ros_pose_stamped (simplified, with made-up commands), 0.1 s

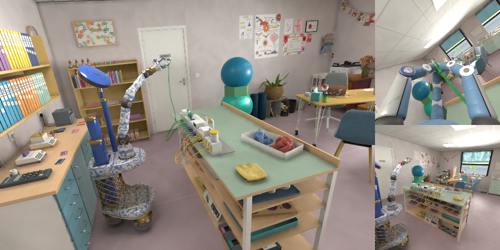R 584 140 1555, 93 0 37, 35 -33 -88, 11, tips 0 -12 145, 13 6 145, -13 6 145. Base. Camera 282 -1798 1660, 20 91 -36, 97 -24 -8
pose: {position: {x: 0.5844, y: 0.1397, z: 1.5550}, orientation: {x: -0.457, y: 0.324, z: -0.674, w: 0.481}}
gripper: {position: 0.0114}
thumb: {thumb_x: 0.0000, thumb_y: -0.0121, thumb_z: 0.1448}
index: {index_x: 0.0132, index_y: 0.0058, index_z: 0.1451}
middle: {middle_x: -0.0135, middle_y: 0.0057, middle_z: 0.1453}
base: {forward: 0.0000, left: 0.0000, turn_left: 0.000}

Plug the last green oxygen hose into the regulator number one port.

pose: {position: {x: 0.5846, y: 0.1394, z: 1.5550}, orientation: {x: -0.458, y: 0.324, z: -0.674, w: 0.481}}
gripper: {position: 0.0000}
thumb: {thumb_x: 0.0000, thumb_y: -0.0121, thumb_z: 0.1449}
index: {index_x: 0.0033, index_y: 0.0040, index_z: 0.1403}
middle: {middle_x: -0.0036, middle_y: 0.0042, middle_z: 0.1407}
base: {forward: 0.0003, left: 0.0075, turn_left: 0.000}
